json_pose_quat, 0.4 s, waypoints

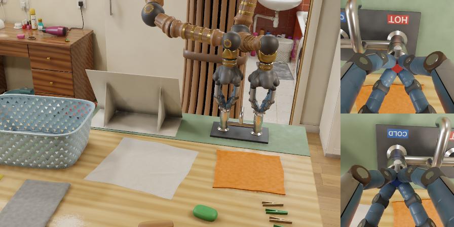R 520 192 143, 0 0 -100, 59 81 0, 11, tips 0 -15 179, 14 0 179, 0 15 179, -16 0 178. L 505 340 143, 0 0 -100, -80 59 0, 11, tips 0 15 179, 16 -1 179, 0 -15 178, -15 0 178. Base. Camera 2168 461 899, -85 -27 -44, -32 95 2
{"right": {"position": [0.520, 0.192, 0.143], "rotation": [0.002, -0.311, -0.950, 0.000], "gripper": 0.011, "thumb": [0.000, -0.015, 0.179], "index": [0.014, 0.000, 0.179], "middle": [0.000, 0.015, 0.179], "ring": [-0.016, 0.000, 0.178]}, "left": {"position": [0.505, 0.340, 0.143], "rotation": [0.001, 0.451, -0.893, 0.001], "gripper": 0.011, "thumb": [0.000, 0.015, 0.179], "index": [0.016, -0.001, 0.179], "middle": [0.000, -0.015, 0.178], "ring": [-0.015, 0.000, 0.178]}, "base": [0.000, 0.000, 0.000]}

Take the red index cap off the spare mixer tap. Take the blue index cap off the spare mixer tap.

{"right": {"position": [0.520, 0.191, 0.150], "rotation": [0.001, -0.311, -0.950, -0.001], "gripper": 0.000, "thumb": [0.000, 0.002, 0.168], "index": [-0.011, -0.001, 0.164], "middle": [0.000, -0.009, 0.163], "ring": [0.007, 0.000, 0.164]}, "left": {"position": [0.505, 0.341, 0.150], "rotation": [-0.001, 0.443, -0.896, 0.001], "gripper": 0.000, "thumb": [0.000, -0.001, 0.169], "index": [-0.010, 0.001, 0.162], "middle": [0.000, 0.007, 0.164], "ring": [0.008, 0.000, 0.164]}}
